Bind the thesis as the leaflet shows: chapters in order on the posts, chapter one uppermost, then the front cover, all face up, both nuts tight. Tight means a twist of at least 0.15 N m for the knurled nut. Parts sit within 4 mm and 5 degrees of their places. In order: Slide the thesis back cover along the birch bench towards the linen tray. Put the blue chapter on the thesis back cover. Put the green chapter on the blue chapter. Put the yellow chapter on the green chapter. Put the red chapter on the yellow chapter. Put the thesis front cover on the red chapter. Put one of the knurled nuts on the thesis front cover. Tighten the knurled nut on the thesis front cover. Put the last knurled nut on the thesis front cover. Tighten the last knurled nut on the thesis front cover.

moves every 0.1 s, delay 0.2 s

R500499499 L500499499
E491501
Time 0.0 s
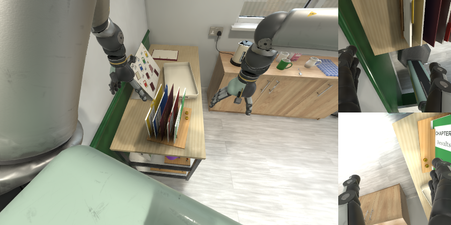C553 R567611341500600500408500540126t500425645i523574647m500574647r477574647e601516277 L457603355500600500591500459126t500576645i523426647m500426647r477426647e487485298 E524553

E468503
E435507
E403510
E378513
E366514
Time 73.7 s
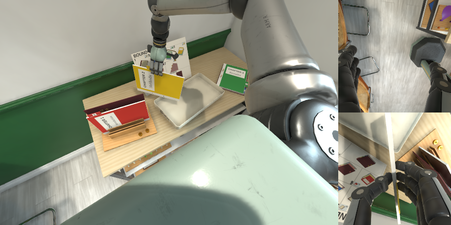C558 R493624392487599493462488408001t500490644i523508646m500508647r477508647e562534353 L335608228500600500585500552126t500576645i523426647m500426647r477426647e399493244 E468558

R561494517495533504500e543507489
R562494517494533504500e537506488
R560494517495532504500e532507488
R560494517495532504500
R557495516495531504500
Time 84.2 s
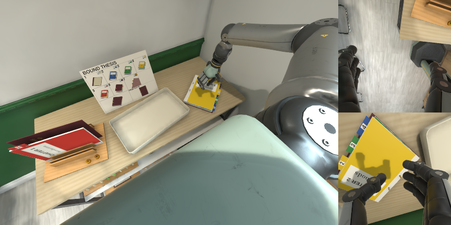C558 R551652392487599497411487457030t500475645i523523646m500523646r477524646e600550339 L334608228500600500585500552126t500576645i523426647m500426647r477426647e398493244 E468558

R439488471501478499500
R440487471501479499500
R440487472502479499500
R439488472502479499500e455488518
R439488471501479499500
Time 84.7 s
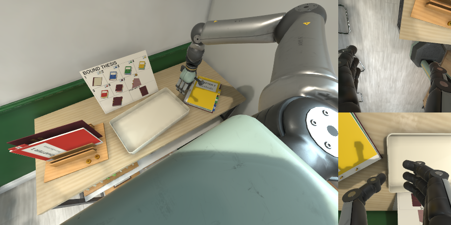C558 R518646377491600496435491424030t500475645i523523646m500523646r477524646e585546348 L334609228500600500585500552126t500576645i523426647m500426647r477426647e399493244 E468558

R440487472501479499500
R439487471501479499500e442487511
R440487472502479499500e437484506
R440487472502479499500e436486501
R440488471502479499500e435490496
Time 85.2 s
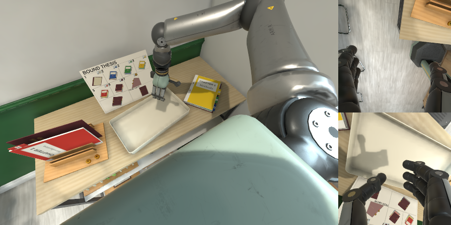C558 R488640362495600496466494406030t500475645i523523646m500523646r477524646e562540354 L335608228500600500585500552126t500576645i523426647m500426647r477426647e399493244 E468558

R440487472502479499500e435491491
R440487472501478499500e436492486
R440488472501479499500e436493480
R440488472502479499500
R443488473502480500500
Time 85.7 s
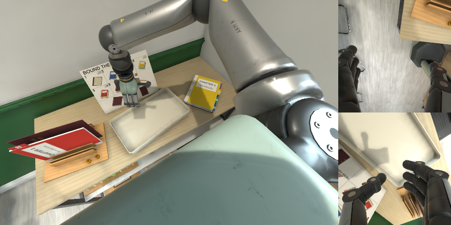C558 R451633346500600498511498401030t500475645i523523646m500523646r477524646e520533348 L335608228500600500585500552126t500576645i523426647m500426647r477426647e399493244 E468558

R454489477502483500500
R468492484501488500500
R485496492501494500500
R497498498500498501500
hold
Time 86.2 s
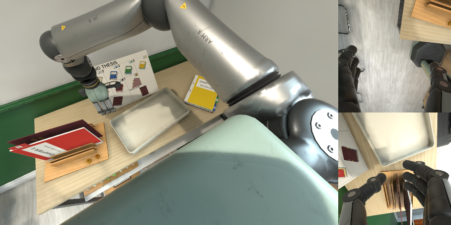C558 R429629336501600500537500407030t500475645i523523646m500523646r477524646e500531337 L335609228500600500585500552126t500576645i523426647m500426647r477426647e400493245 E468558

hold
hold
hold
R500500499
hold
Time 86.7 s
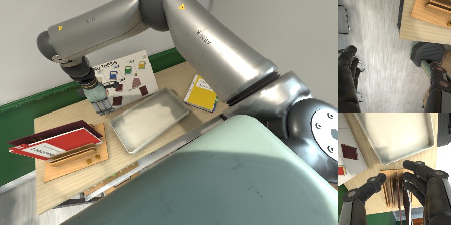C558 R429629335501600500538500407030t500475645i523523646m500523646r477524646e499531335 L335608228500600500585500552126t500576645i523426647m500426647r477426647e400493244 E468558

hold
hold
B500502500
B500509500
L501499499 B501519500
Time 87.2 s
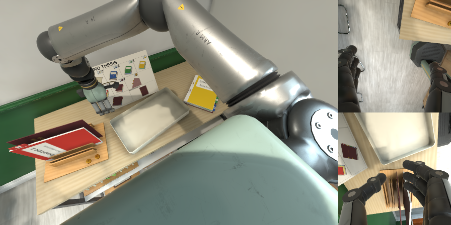C558 R429629335501600500537500407030t500475645i523523646m500523646r477524646e499531335 L335608228500600500585500552126t500576645i523426647m500426647r477426647e400493244 E468558

B501529500
B501537500
B501545500
B502550499
B502554499
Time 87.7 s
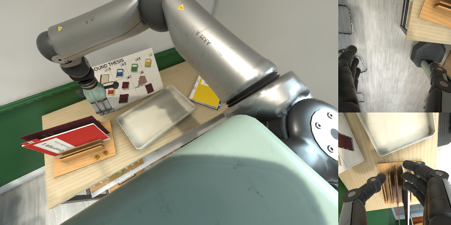C558 R428629335500600500537500407030t500475645i523523646m500523646r477524646e500531336 L335608228500600500585500552126t500576645i523426647m500426647r477426647e401493245 E468558

B501556500
B501557500
B502556500
B502553500
B501548500
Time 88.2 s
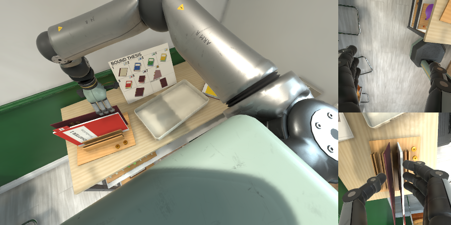C558 R429629335501600500537500407030t500475645i523523646m500523646r477524646e499531335 L335608228500600500585500552126t500576645i523426647m500426647r477426647e400493245 E468558

B501543500
B501535500
B501526500
B500516500
B500507500
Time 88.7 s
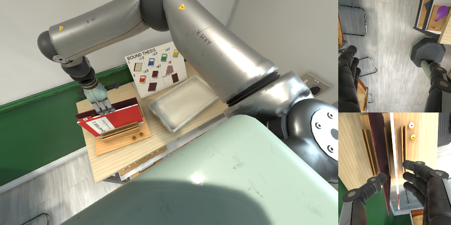C558 R429629336501600500537500407030t500475645i523523646m500523646r477524646e500531336 L336609229500600500585500552126t500576645i523426647m500426647r477426647e402493246 E468558

hold
hold
hold
hold
hold
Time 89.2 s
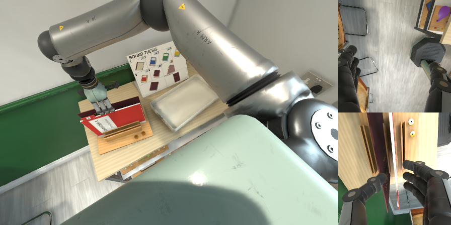C558 R429629336500600500537500407030t500475645i523523646m500523646r477524646e499531335 L335608229500600500585500552126t500576645i523426647m500426647r477426647e400493244 E468558

hold
hold
hold
hold
R502504499t500501500i500499500
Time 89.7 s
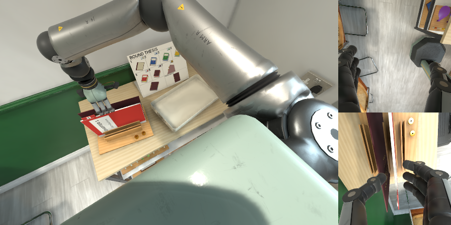C558 R429629335501600500537500407030t500475645i523523646m500523646r477524646e499531335 L335608229500600500585500552126t500576645i523426647m500426647r477426647e400493245 E468558

R502509499t500505500i500496500m500496500r500496500
R502515500i500495500
R503519500t500505500i500495500
R503521500500499500500t500505500i500495500m500496500r500496500
R503520500
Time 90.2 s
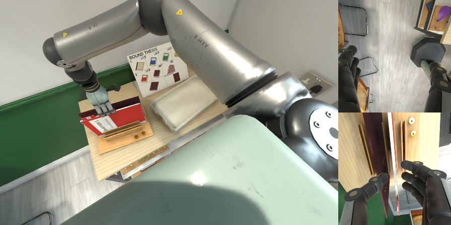C558 R429636335501600500537500407022t500480645i523519646m500519646r477520646e498535336 L335608228500600500585500552126t500576645i523426647m500426647r477426647e400493245 E468558

R502515500m500496500r500496500
R501509499t500503499m500499500r500499500
R501504499t500509497i500495499m500497499r500496499
Rt500514494i500492497m500494498r500494498
Rt500512495r500494498
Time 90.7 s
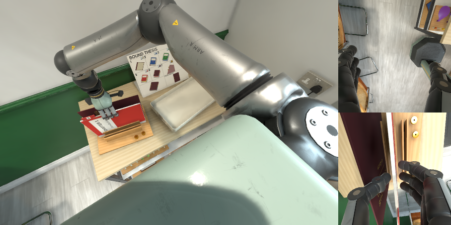C558 R429643335501600500538500408014t500485644i523515646m500516646r477517646e497539336 L335608229500600500585500552126t500576645i523426647m500426647r477426647e400493245 E468558

Rt500493503i500503501m500501501r500501501
Rt500493504m500504502r500504502
Rt500504499i500497499m500498500r500498500
Rt500516492i500490497m500491497r500491497
Rt500524487i500486495m500487495r500487495
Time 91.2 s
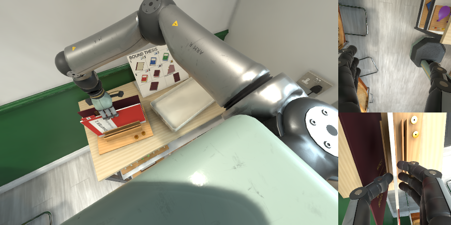C558 R429643335501600500538500408009t500488644i523514646m500514646r477515646e497540336 L335608228500600500585500552126t500576645i523426647m500426647r477426647e400493245 E468558

R502500500t500519489i500487495
Rt500519489i500487495m500489496r500489496
hold
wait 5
R502498499
R502494499
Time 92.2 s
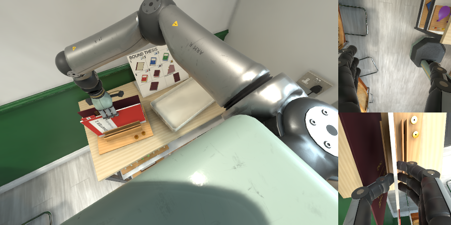C558 R429643335501600500538500408000t500493642i523511645m500511645r477511645e497540336 L335608229500600500585500552126t500576645i523426647m500426647r477426647e400493245 E468558

R502488500
R506476502
R514466504
R528466510
R541473515
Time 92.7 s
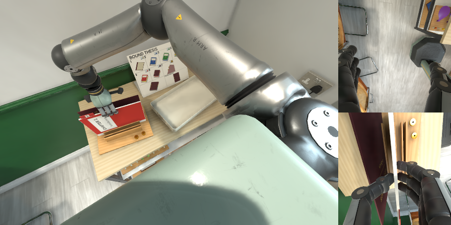C558 R431636336501600500538500408000t500493642i523511646m500511645r477511645e499537337 L335608228500600500585500552126t500576645i523426647m500426647r477426647e400493244 E468558

R553483520e546484520
R559493523e551489519
R562498524e556495518
R563498524e556497514
R563498524e556496509
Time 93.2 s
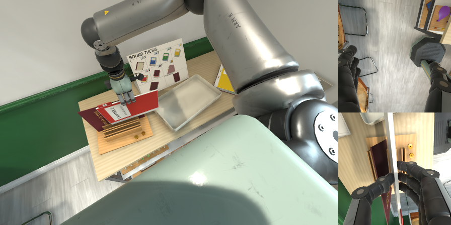C558 R459627348500600500538500408000t500493642i523510646m500511646r477511646e528526349 L335608228500600500585500552126t500576645i523426647m500426647r477426647e400493244 E468558

R562498523
R562498523
R561498524500502500500
R556497524499507501500t500518490i500487494m500489495
R548496524498513501500e542504493
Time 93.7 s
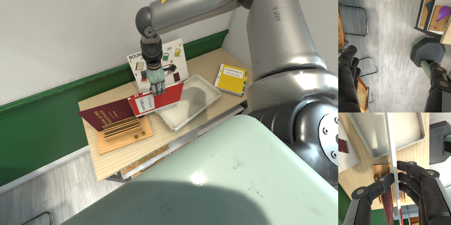C558 R490626360500600500538500407000t500493642i523510646m500511646r477511646e554526351 L335608228500600500585500552126t500576645i523426647m500426647r477426647e399493244 E468558

R540496525496522502500e532505493
R533494526496529503500
R530494526495532503500
R529493525495533504500
R529493525495534504500
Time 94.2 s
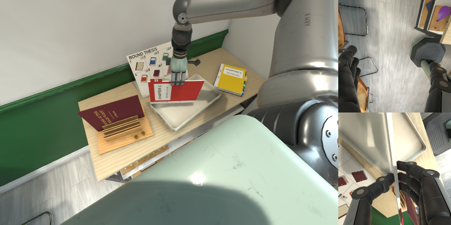C558 R512625375495600495501495400000t500493642i523510645m500511645r477511646e578530348 L335608228500600500585500552126t500576645i523426647m500426647r477426647e399493244 E468558

R530494524495533503500
R530494525495533503500
R529494525495534504500e514506494
R529493525495534504500t500518491r500488494e511504495
R529493524495533503500e510504495
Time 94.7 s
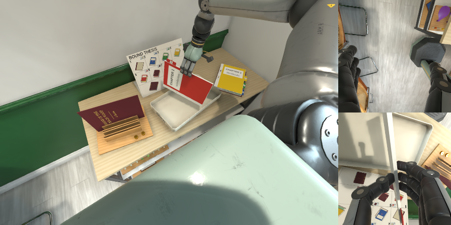C558 R528622389483598491441483421000t500493642i523510645m500511645r477511646e590535344 L335608228500600500585500552126t500576645i523426647m500426647r477426647e399493244 E468558

R529494524496533503500e507506497
R528494524496533504500e505506498
R528494524495532505500e506505497
R528495521496530506500
R524500515498524509500
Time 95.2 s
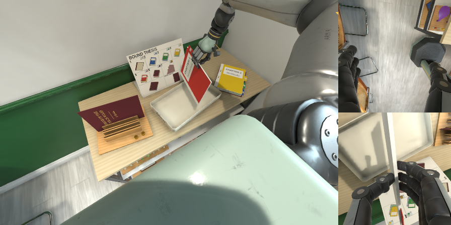C558 R545620405471596497407471479000t500493643i523510645m500511646r477511646e597539340 L335608228500600500585500552126t500576645i523426647m500426647r477426647e399493244 E468558

R521505509501518513500
R519510504503513516500
R517511501504510519500
R516512501505509519500
R515512501505509519500
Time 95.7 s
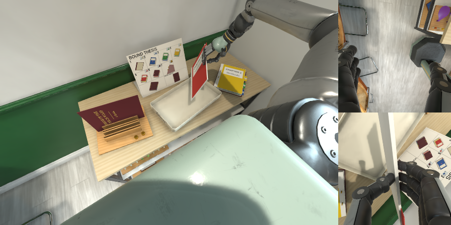C558 R556624411448585510416447510000t500493642i523510646m500511646r477511646e610548331 L335608228500600500585500552126t500576645i523426647m500426647r477426647e399493244 E468558

R514512500505509519500
R515512500505509519500
R514512500505509519500
R513511500505508517500t500516491i500485493m500488494r500487494
R510508499504506513500
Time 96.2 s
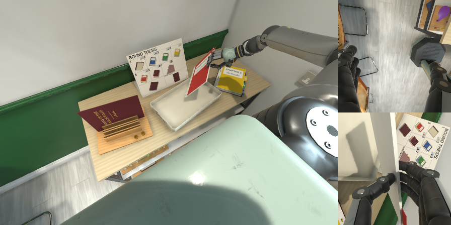C558 R564631414426561527442421518000t500494642i523511646m500511646r477512646e621556319 L334608229500600500585500552126t500576645i523426647m500426647r477426647e398493244 E468558

R506504498503504509500
R502501498502502505500
Rt500515493m500487494
R499498497501500501500
hold
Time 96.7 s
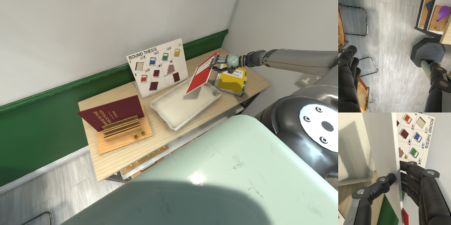C558 R567634414420549535455413519000t500494642i523511646m500512646r477512646e622557317 L334608229500600500585500552126t500576645i523426647m500426647r477426647e398493244 E468558

R500497498
hold
B500495500
R499498498500500501500 B500486500
B499475501
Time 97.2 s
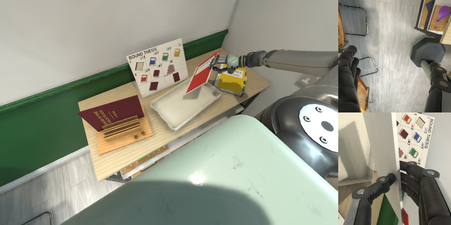C558 R567634414420549535455413519000t500494642i523511646m500511646r477512646e622557317 L334608229500600500585500552126t500576645i523426647m500426647r477426647e398493244 E468558

B499465500
R505500501 B499455500
B498449500
Rt500514493i500484492r500486493 B498444500
R500497498501500501500 B498441500
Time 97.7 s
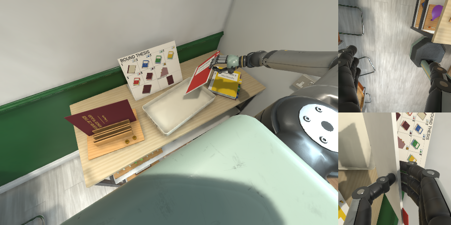C558 R568634414420549535455413519000t500494642i523511646m500511646r477512646e620557316 L335608229500600500585500552126t500576645i523426647m500426647r477426647e397493243 E468558

B498440501
B498441501
B499445500
B499451500
B499457500
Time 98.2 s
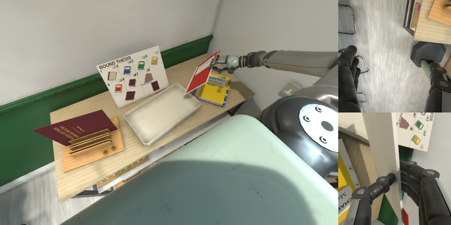C558 R567634414420548535456412519000t500494642i523511646m500511646r477512646e619557315 L334608229500600500585500552126t500576645i523426647m500426647r477426647e395493243 E468558

Rt500513494m500486493 B499465500
B499475500
B499486500
R498496497
hold
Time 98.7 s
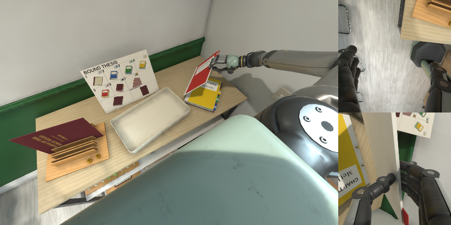C559 R566634413419548535456412519000t500494642i523511646m500511646r477512646e621557316 L333608228499600500585501552126t500576645i523426647m500426647r477426647e396493243 E468558

hold
hold
hold
hold
hold
